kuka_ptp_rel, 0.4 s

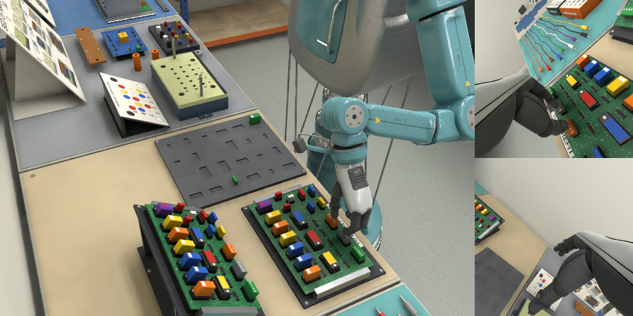R joints 122 2 -88 89 -101 92 -93, 467 68 392, 0 0 -100, 100 0 0, 96, tips 15 -12 123, 21 106 124, 4 106 125. L joints -1 40 7 117 10 -110 93, 346 474 51, 3 -11 -99, 0 -99 11, 16, tips 15 -23 124, 16 -64 123, 6 -43 74. Torso joints 332. Base. Camera 806 944 780, -32 -67 -67, -91 42 1

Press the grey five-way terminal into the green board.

R: PTP_REL {A1 0.03, A2 -0.18, A3 0.00, A4 -0.28, A5 0.02, A6 0.01, A7 -0.12}
L: PTP_REL {A1 0.18, A2 0.08, A3 -2.61, A4 -0.09, A5 -3.68, A6 -0.04, A7 1.29}
L: GRIP(21.2)
L: SET_thumb({thumb_x -0.1, thumb_y -1.2, thumb_z 0.0})
L: SET_index({index_x -1.1, index_y -5.2, index_z 1.8})
